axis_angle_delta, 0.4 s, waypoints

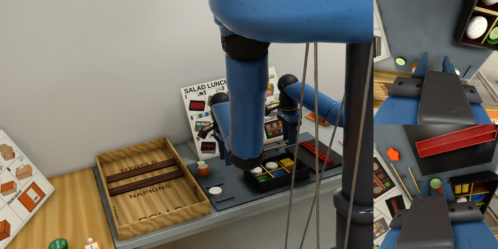R 476 -111 931, 1 0 -100, -100 0 -1, 30. L 473 151 924, -1 0 -100, -100 -1 1, 39. Base. Camera -873 639 1762, 87 -23 -43, -31 -94 -12

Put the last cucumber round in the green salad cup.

right position: -10.2 13.1 -0.1; rotation: 0.35 0.83 0.43 0.6; gripper: 2.9
left position: 11.2 6.5 -0.3; rotation: 0.33 -0.77 -0.55 0.7
base: 0.0 0.0 0.0
